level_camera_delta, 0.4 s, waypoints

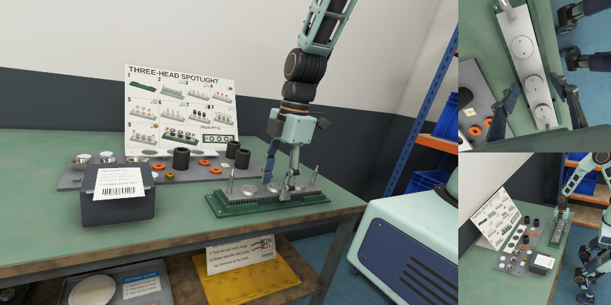R 156 243 509, 0 100 0, 40 0 -92, 73. Base. Camera 291, 5 33 94, 99 -15 0

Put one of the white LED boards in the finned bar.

R472427500500500500495 B500500500
